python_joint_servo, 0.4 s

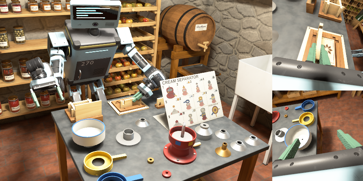R joints 92 15 22 79 16 -98 152, 705 -453 249, 75 12 -65, 15 -99 0, 110. L joints 72 30 -33 89 -85 78 -57, 550 101 61, -2 -84 -54, -100 1 2, 11. Torso joints 349. Base. Camera 1888 -671 892, -77 45 -44, 49 87 5
right.servo_j([1.609, 0.265, 0.376, 1.378, 0.274, -1.719, 2.645])
right.gripper.move(0.110)
left.servo_j([1.250, 0.526, -0.577, 1.560, -1.486, 1.369, -0.994])
left.gripper.move(0.011)
torso.move(0.349)
base.move(0.000, 0.000, 0.000)

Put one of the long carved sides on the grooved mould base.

left.servo_j([1.247, 0.527, -0.580, 1.568, -1.495, 1.363, -0.998])
left.gripper.move(0.040)
